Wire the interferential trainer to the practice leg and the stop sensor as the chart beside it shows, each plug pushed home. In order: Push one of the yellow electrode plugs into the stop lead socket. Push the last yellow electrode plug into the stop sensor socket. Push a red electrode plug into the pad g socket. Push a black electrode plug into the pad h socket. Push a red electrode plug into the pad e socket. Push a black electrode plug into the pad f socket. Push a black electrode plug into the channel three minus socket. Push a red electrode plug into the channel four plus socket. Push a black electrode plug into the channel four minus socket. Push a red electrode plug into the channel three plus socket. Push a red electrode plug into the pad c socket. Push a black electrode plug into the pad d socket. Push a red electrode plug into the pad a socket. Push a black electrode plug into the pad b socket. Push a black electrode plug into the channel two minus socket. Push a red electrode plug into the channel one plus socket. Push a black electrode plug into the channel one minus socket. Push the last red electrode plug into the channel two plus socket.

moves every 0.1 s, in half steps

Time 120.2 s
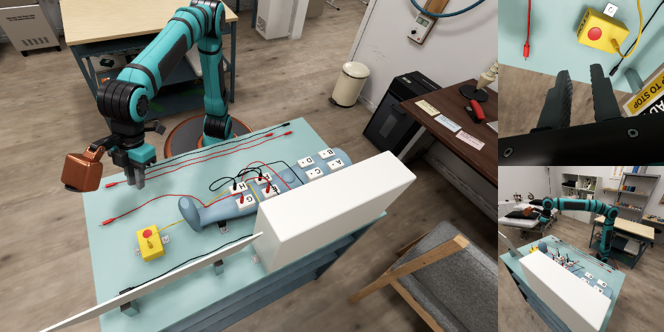C552 R429650343493595471589493455020

R370506478507530499500
R373510478507530499500
R379514479507528499500
R394530482507528499500
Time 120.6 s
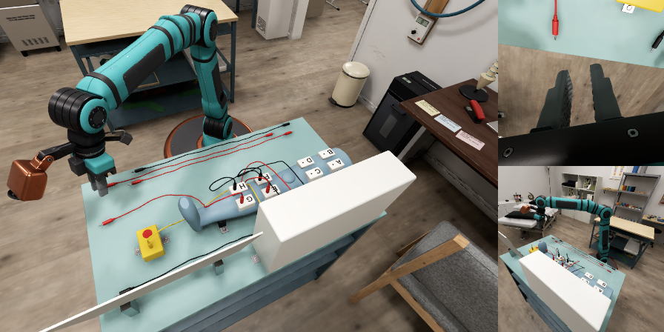C552 R409652339490597476580494441020

R418550486508528501500
R447576494508528501500
R475600497507528499500
R491612502507528499500
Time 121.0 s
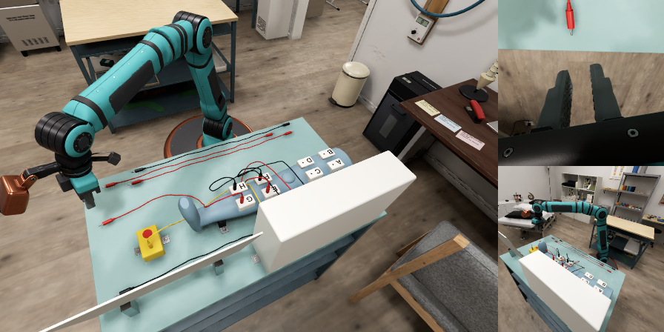C552 R397667337487598484567497426020

R498614501506526498500
R500598503506522498500
R500572503504516499500
R501544504503510500500
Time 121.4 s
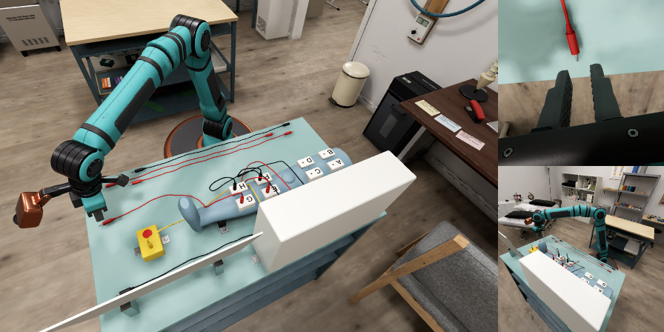C552 R397684337486598490557500418020

hold
hold
hold
R500500503498500504495
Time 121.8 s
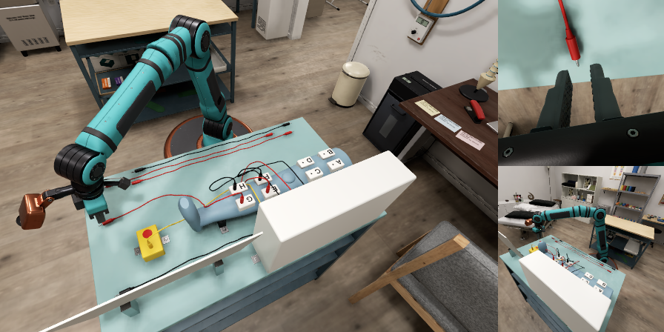C552 R397686337485598490556500417020

R500504503495502507500
R499512506490502516500
R498516507485502522500
R496520508482502529500
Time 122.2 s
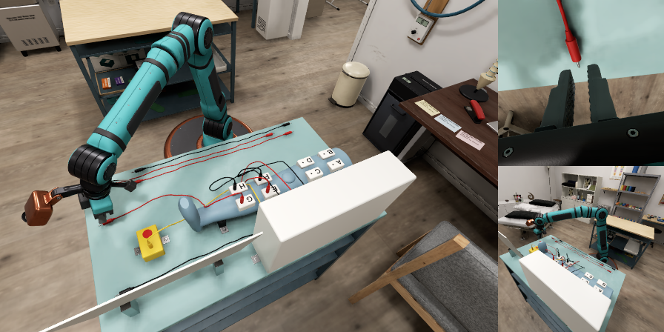C552 R397688337475596484555500416015

R496522508481502530500
R499528506481500528500
R502528506485500522500
R503528508490500516500
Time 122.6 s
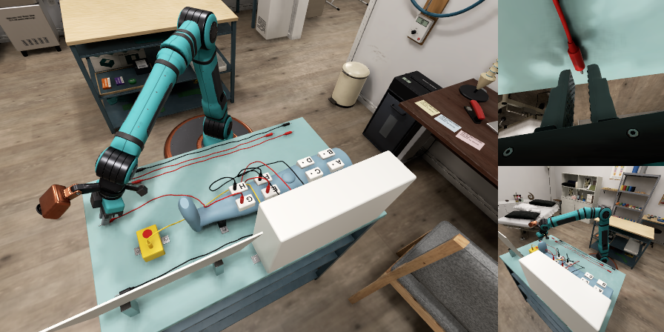C552 R397693338461589475554500416015

R505526509
R506518508
R505512506498500501500
R502504503
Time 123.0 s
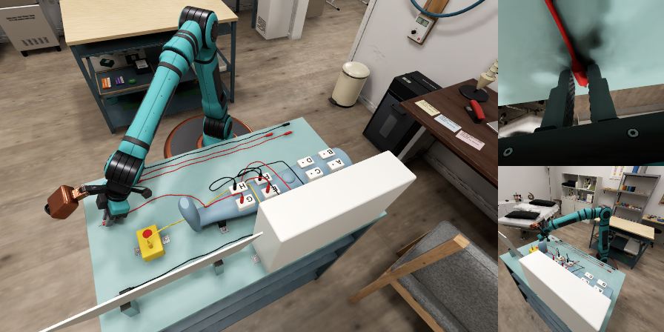C552 R398698339458587473554500416015

hold
hold
R500498503500500500485
hold
hold
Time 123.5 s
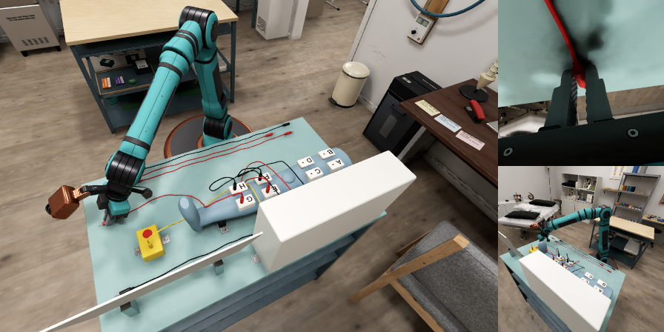C552 R398698339458587473554500416010

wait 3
R502486503
R507472505500498500500
R523454510500494500500
R544446517500488500500
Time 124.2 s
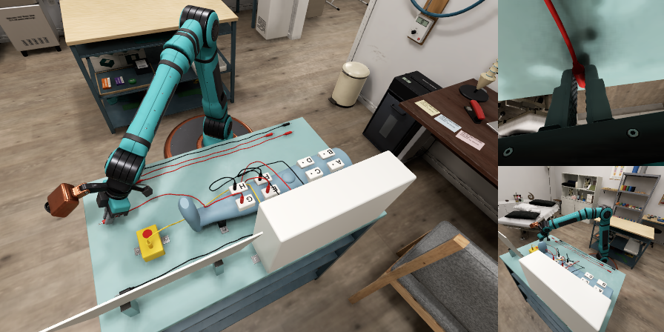C552 R399694340458587473555501417010

R573444524499480498500
R593450531499474498500
R610456536499470498500
R615460536500470500500
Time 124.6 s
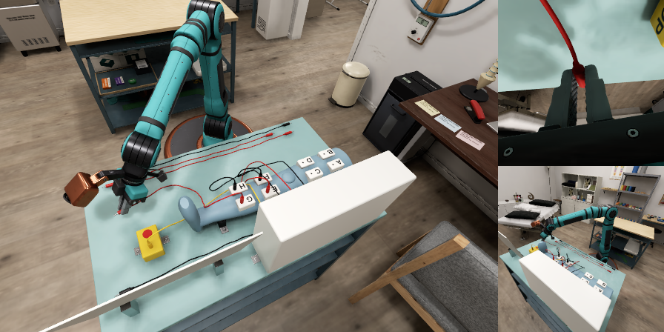C552 R414686344462587467566500425010

R618460537500468500500
R618462537499468498500
R618462537499468498500
R618462537499468498500
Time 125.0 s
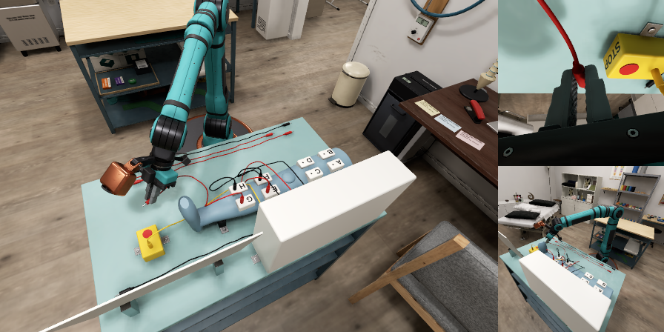C552 R433680350468586461578501438010

R618462537500468497500
R619462538500466497500
R621462537500466497500
R621460537499466498500
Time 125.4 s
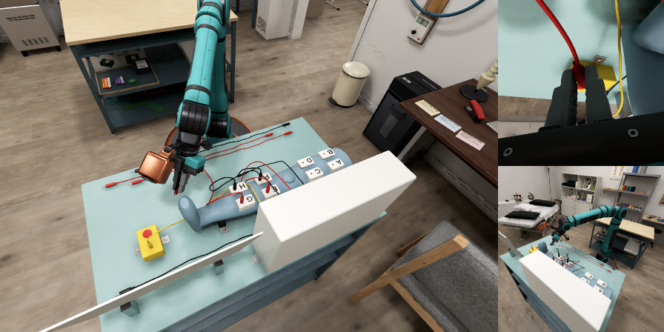C552 R457672357478586454590500457010

R620460535499466498500
R620460535499466498500
R621460534502466499500
R623460536502468499500
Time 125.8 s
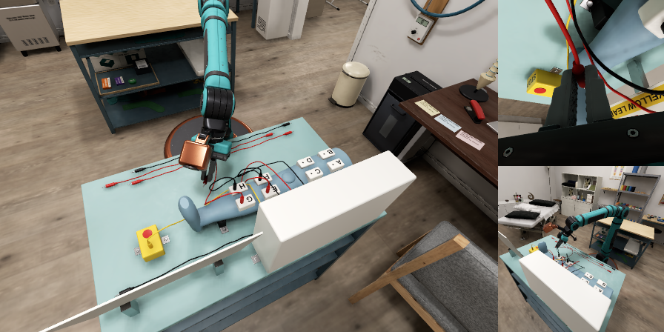C552 R478666363488586451597501477010

R621462534502466499500
R621460534499466498500
R621460534499466498500
R623460533500466497500
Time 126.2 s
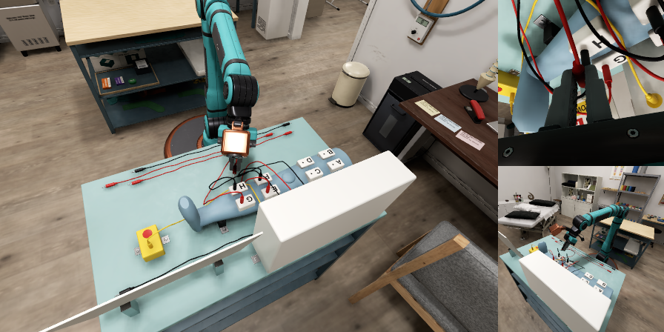C552 R500659368498586449600501497010

R623462533500466497500
R623460530500466497500
R622460531500466497500
R623460530500466497500
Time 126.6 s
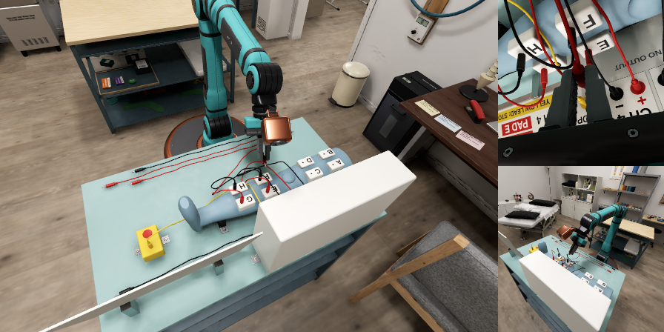C552 R522652374509586450598501518010

R622462529500466497500
R621464527500468500500
R608474517500472500500
R594490502502476499500
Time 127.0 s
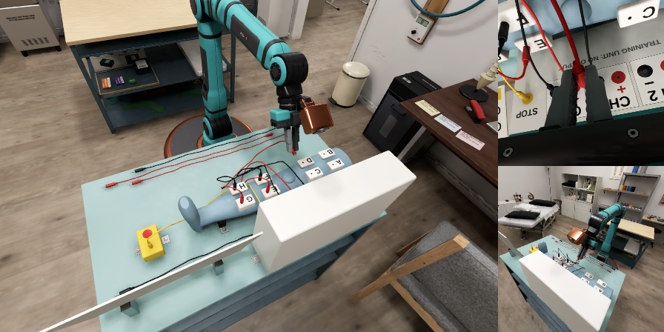C552 R543646379518586452593501537010

R572512481500484497500
R553530463500490497500
R538542452
R530548448
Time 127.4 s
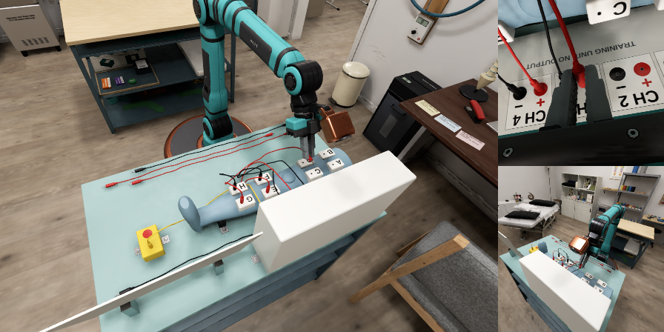C552 R554651373522586455590500544010

R526548449
R522544454
R519536460
R515528468
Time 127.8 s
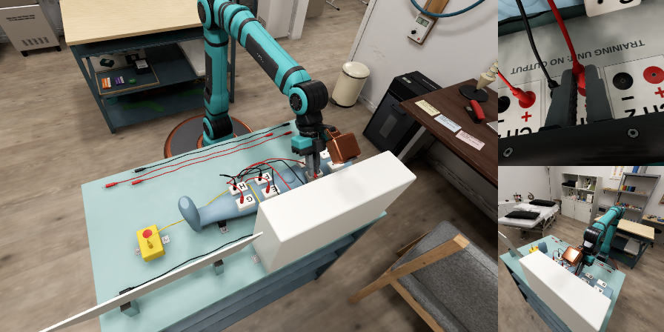C552 R559659364523586455590500544010

R511520479
R507512487
R503506495
hold
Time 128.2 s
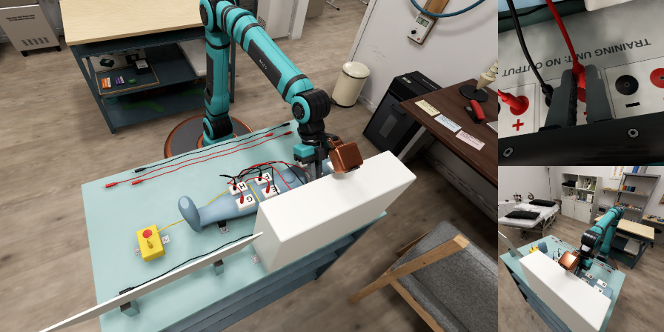C552 R560662361523586454590500544010

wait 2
R498496501
R500496497
R502494493
R504496489
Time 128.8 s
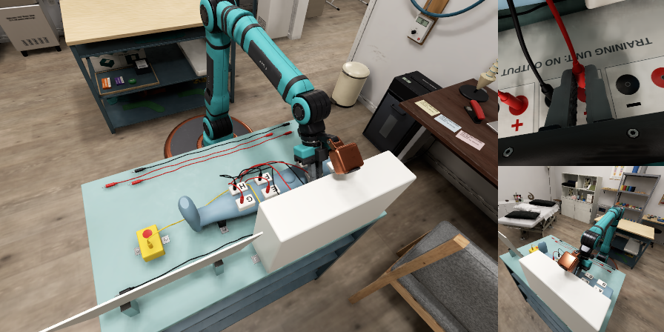C552 R561662360523586454590500544010

R504496489
R505496491
R505496491
R505496491
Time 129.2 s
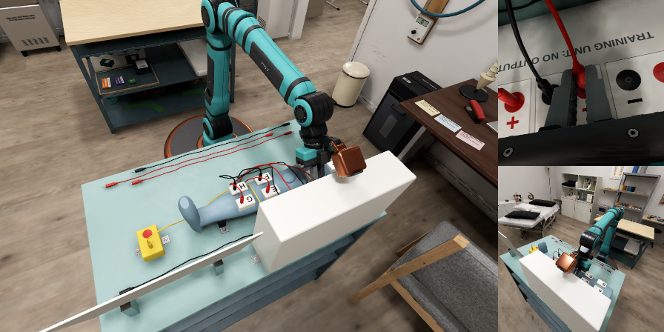C552 R561662358523586455590500544010

R505498491
R505498491
R506498488
R506498488
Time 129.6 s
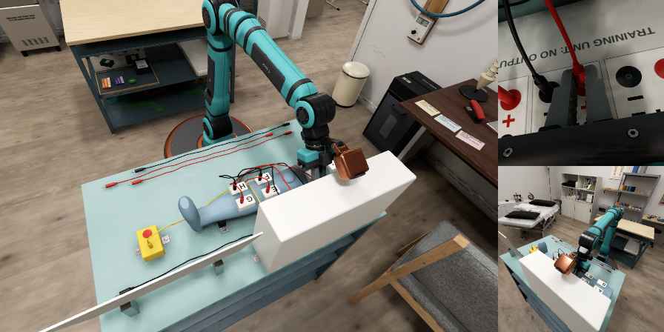C552 R562662356522586455590500544010

R507498487
R508498484
R509498483
R508498484
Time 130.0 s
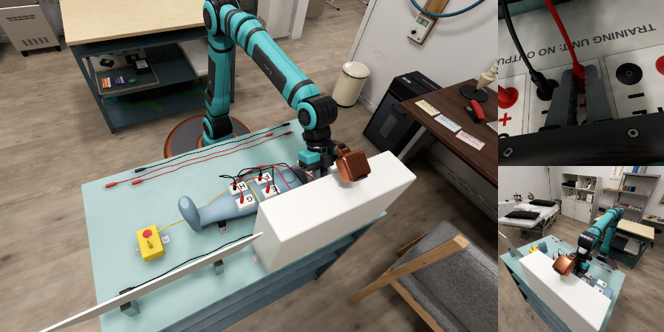C552 R563662355522587456590500544011

hold
R498498501497500500500
R500498500496500498500
hold
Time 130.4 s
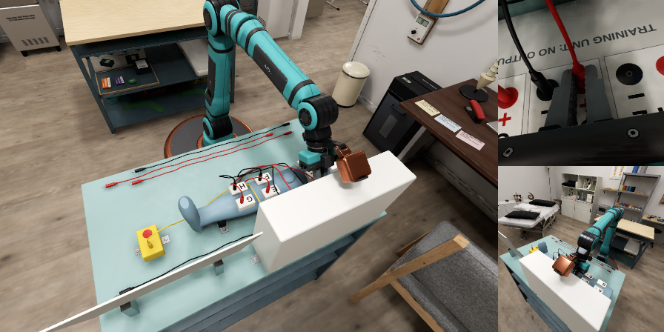C552 R563662355522587456590500544010

hold
hold
hold
R500496503500500500500
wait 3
R498498501499500498510
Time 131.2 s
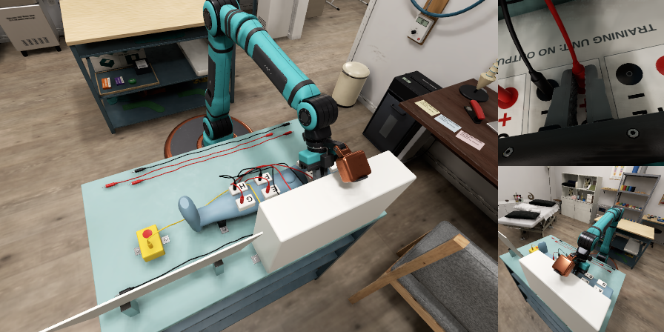C552 R563662355522587456590500544012

R498496501
R498496501496500498500
hold
hold
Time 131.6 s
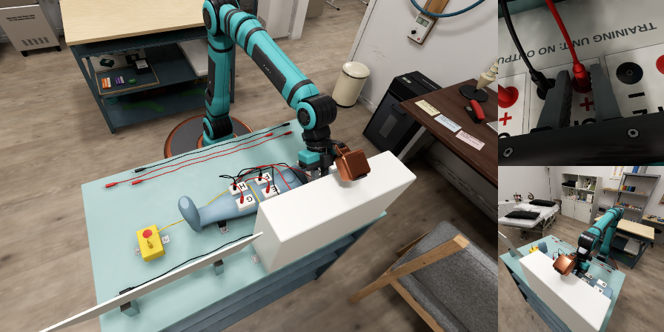C552 R563662355522586454590500544020

R500494503
R498492504
R496484511
R492474519502502499500
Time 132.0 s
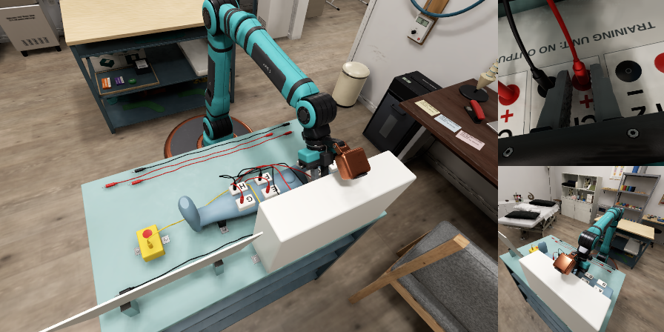C552 R563661356523586454590500544020

R485458532506508498500
R478448546510516497500
R472442558516524495500
R468442566521530494500
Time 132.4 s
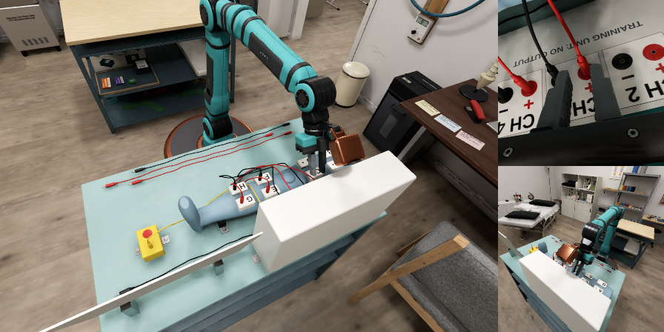C552 R559652364520589458594495534020

R468450569524534491500
R470462572527534492500
R474482574527536492500
R480502575527536492500
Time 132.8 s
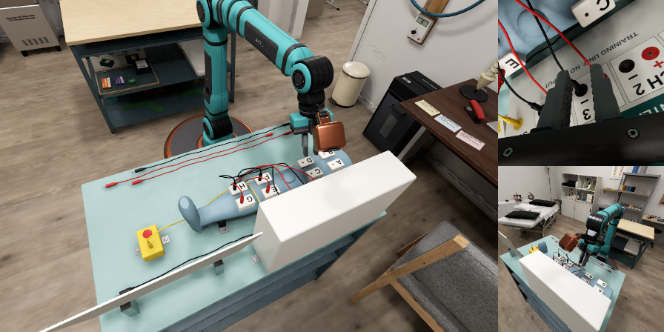C552 R554646376517593469598486511020

R485524578525536493500
R489538580525536493500
R491546579527536492500
R491548579527536492500
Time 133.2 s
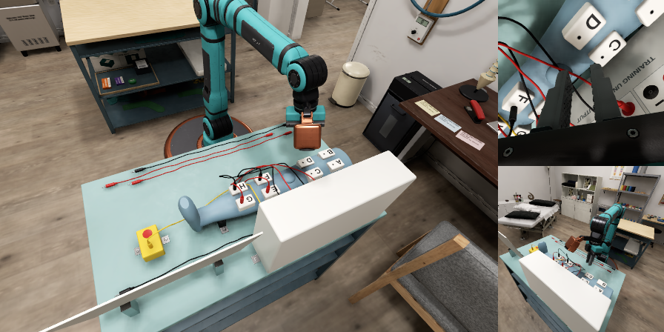C552 R552653390516597480597481486020

R491548579527534492500
R492546580527534492500
R491546579525536490500
R492548577524536491500
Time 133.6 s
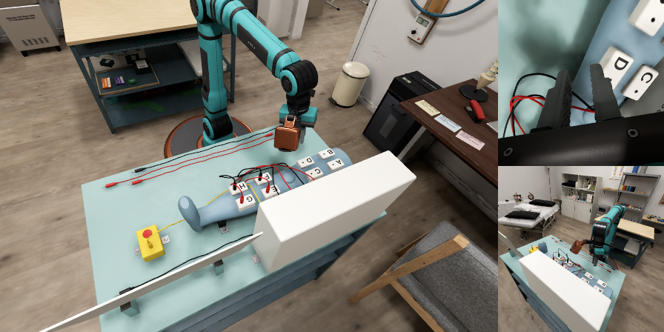C552 R550661402518598490591479465020

R492548577525536493500
R494546579527534492500
R492546577527536492500
R491546579527536492500
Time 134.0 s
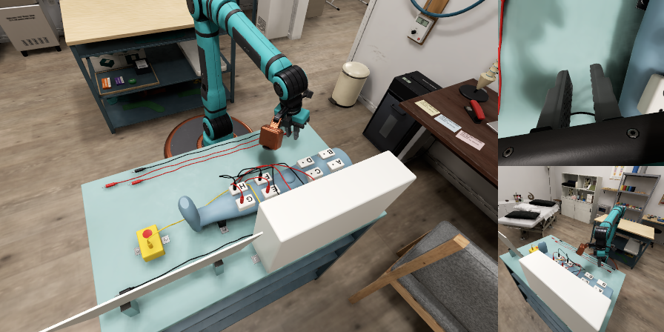C552 R549671418523597502578483439020

R491548579527536492500
R491548579527534492500
R491548579525534490500
R491546576524534491500
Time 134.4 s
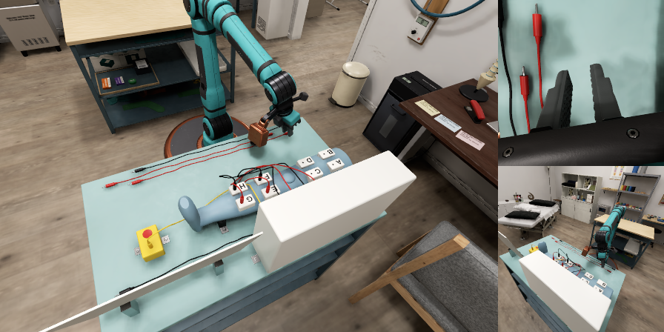C552 R548679430529595511564489424020

R491544573524534491500
R492540565522530493500
R494532551516522495500
R496520537512516496500
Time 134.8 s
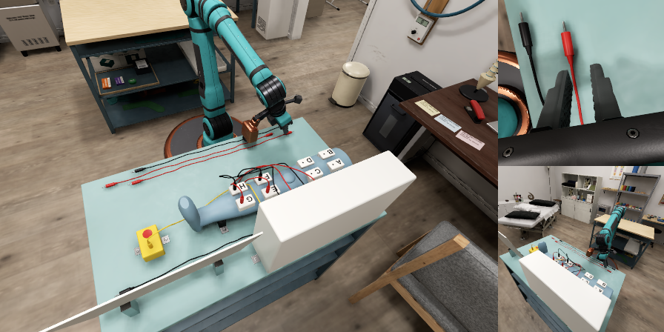C552 R547688443537591517546498411020

R498510520
hold
hold
hold
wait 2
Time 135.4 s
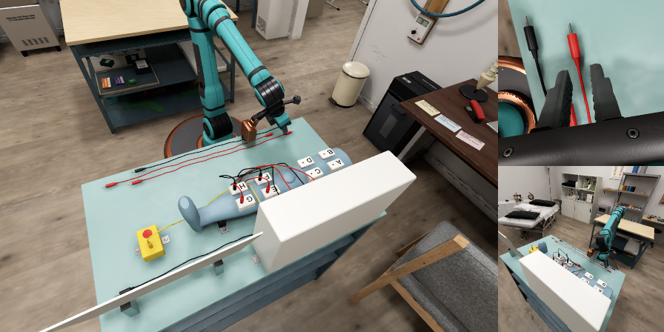C552 R547689444538591518544500410020

hold
R497498500
hold
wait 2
R505504506500500500495
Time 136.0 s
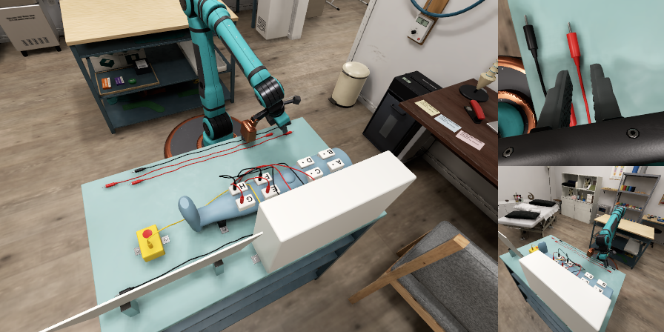C552 R546689444538591518544500410020

R511512511
R519524518
R525532521501498502500
R526534520
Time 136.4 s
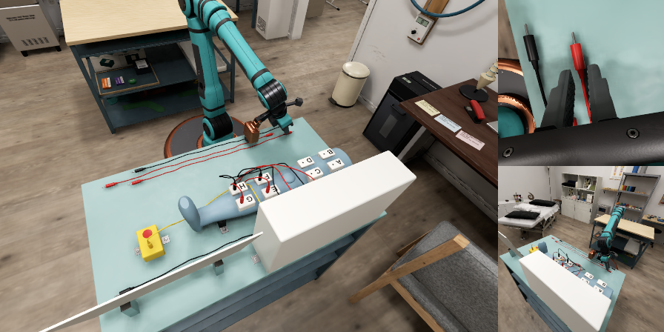C552 R550693447538591519545500411015

R524532517
R516524513
R509516508
hold
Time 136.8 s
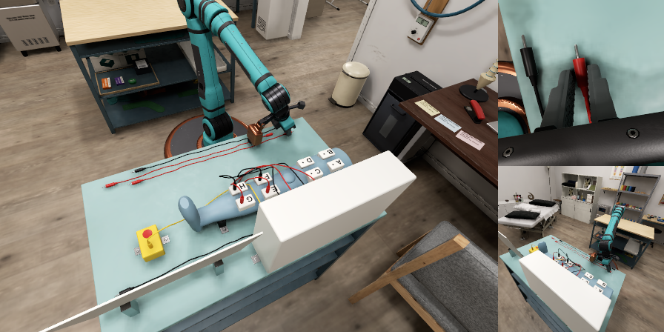C552 R553698449537591519545501411015

R501502502
hold
R498498501499500498485
hold
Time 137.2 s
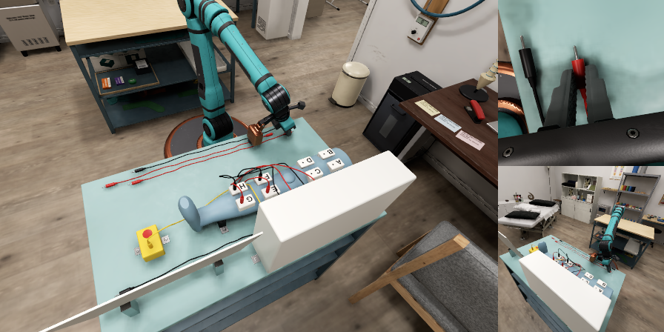C552 R553698449538591519545500411011

hold
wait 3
R498484501
R497466502498498501500
R490436503492496506500
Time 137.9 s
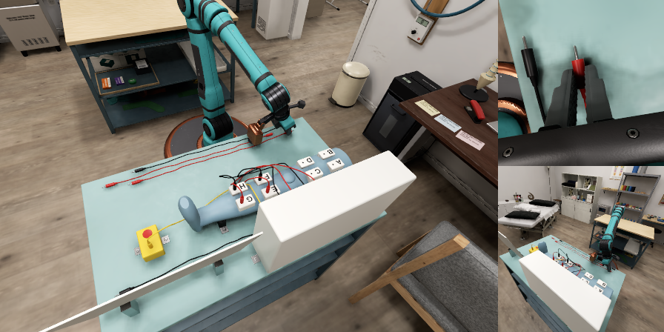C552 R553696449538591519545500411010

R482414506487492510500
R471392508480488516500
R463382511474484518500
R459376512469482522500
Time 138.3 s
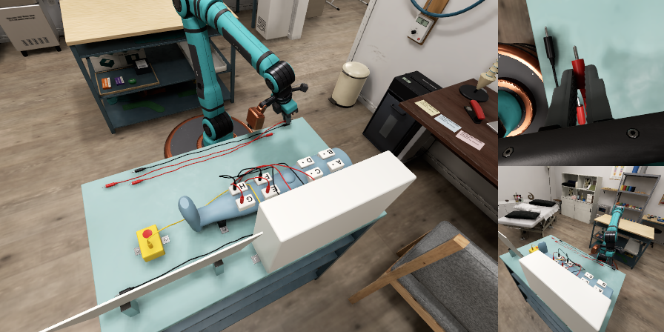C552 R549678450529595510551494414010

R457374513467482523500
R457374513466482524500
R457374513466480524500
R457378511466480524500
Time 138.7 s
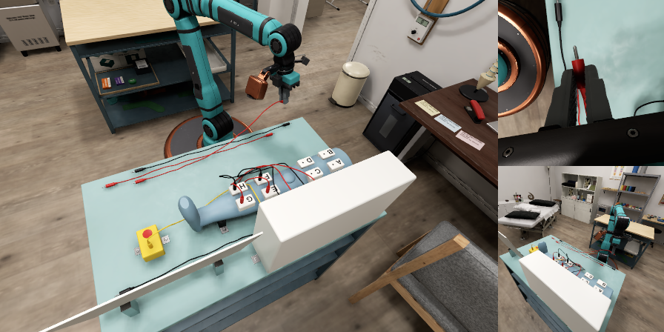C552 R541656452514599492562485423010

R462386504469480525500
R474410487469480525500
R491440463467480526500
R512478434466480524500
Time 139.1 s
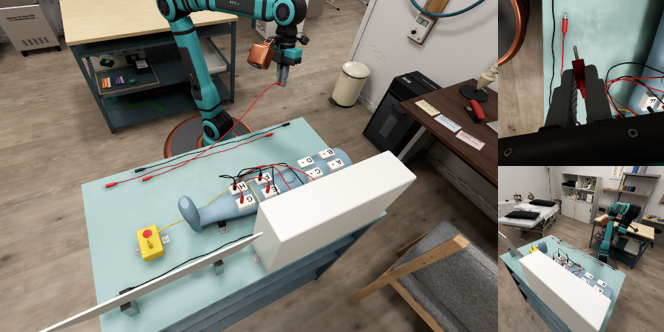C552 R536640451502597476572481433010

R526506411466480524500
R533524397466480524500
R537532392466482524500
R540534392463482524500
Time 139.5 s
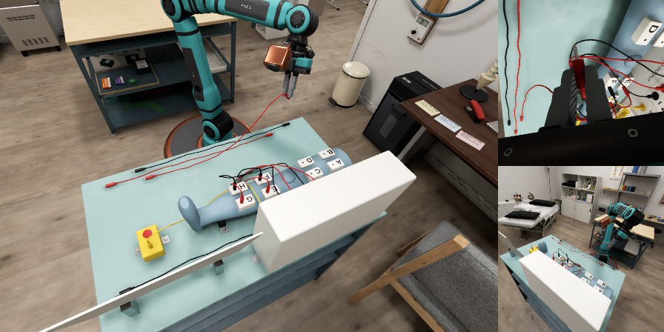C552 R541641433491588453584482449010

R540536392463480524500
R540536392465480523500
R538536393466480524500
R538538396466480524500
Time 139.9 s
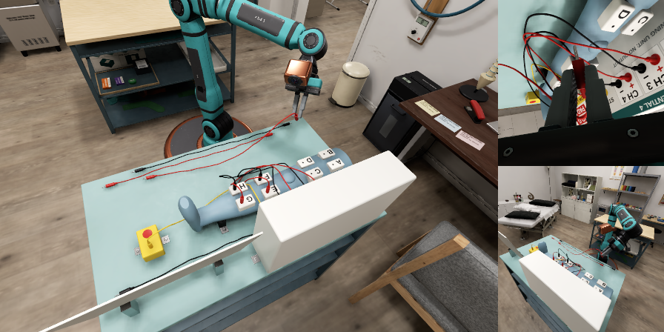C552 R548647416486576437591485461010

R539540401466480524500
R536540407468480520500
R534542414469482519500
R533542423474484518500
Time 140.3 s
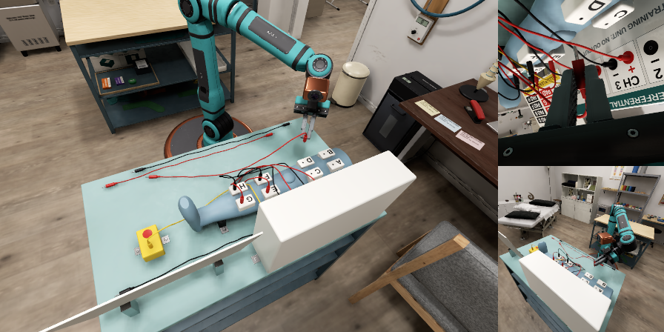C552 R556654396484557420597493476010

R531540430475486517500
R525534435480488513500
R518526440485492510500
R511516446
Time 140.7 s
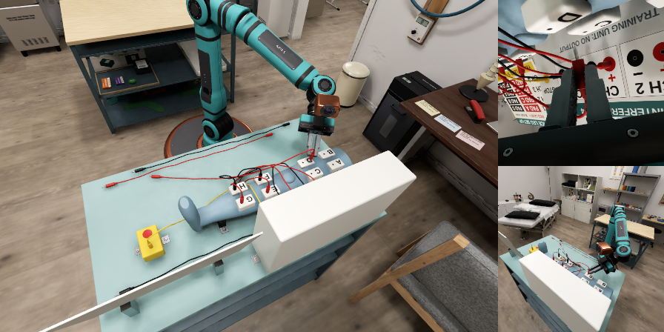C552 R560660385486546412599499483010

R506508452497498502500
R500502464
R499500476
hold
